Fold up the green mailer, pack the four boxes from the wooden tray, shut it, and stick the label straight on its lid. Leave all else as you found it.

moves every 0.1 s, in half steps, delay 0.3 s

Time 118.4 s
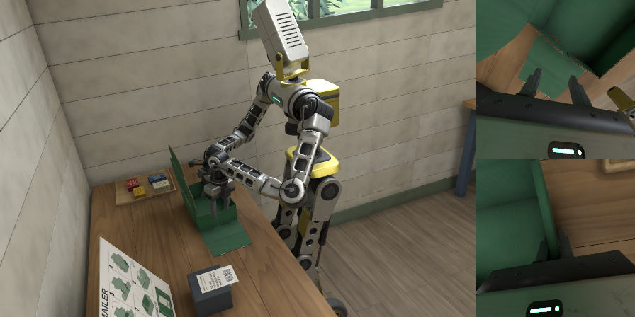C527 R435718600459591491462492592014e491675669 L464697531489599497566509575045e531661499

L508520458504462500491
L505520459504462500500
L505520459503464502492
L505520459503464502500
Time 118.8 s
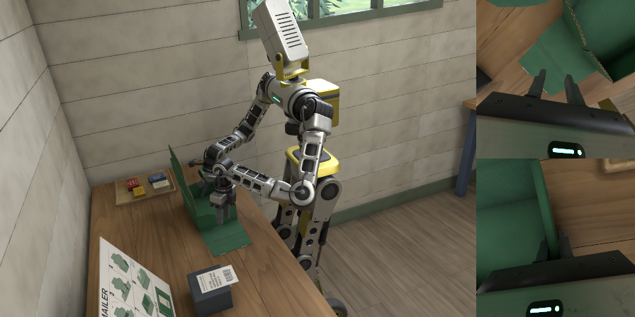C527 R434718600459591491462492592014e491675669 L467701522488599497542507591028e537662496

L505520459503462502492
L505520459503462502500
L506522457503464502495
L507526460503464502500
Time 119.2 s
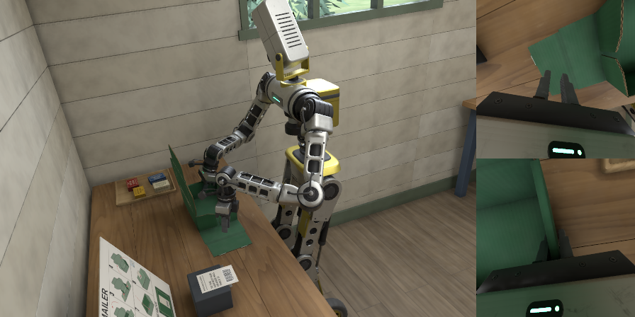C527 R434718600459591491462493592014e491675669 L468705513487599497514505599012e543663495

L507530465503462502495
L506536466503462502500
L505540468503464502500
L503540479502472501500
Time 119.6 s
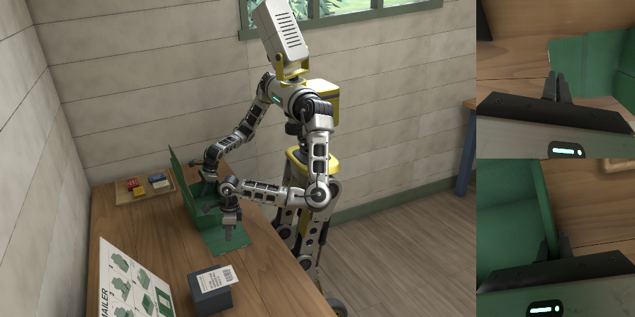C527 R434718600459591491462493592014e491675669 L470710505487599496486502599000e548664495

L501534487500480500500
L500522493500490500500
hold
L498502499500500500500
